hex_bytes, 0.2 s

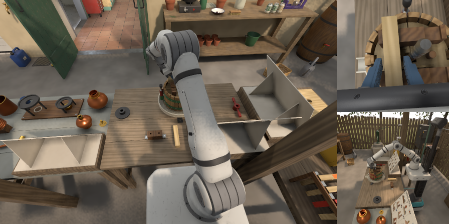R 49 593 707, 55 84 4, 8 0 -100, 37. Base. Head -5 53. Camera 819, 0 80 60, 100 0 0

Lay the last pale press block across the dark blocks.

7F68076DA800800800A9F800800800800800
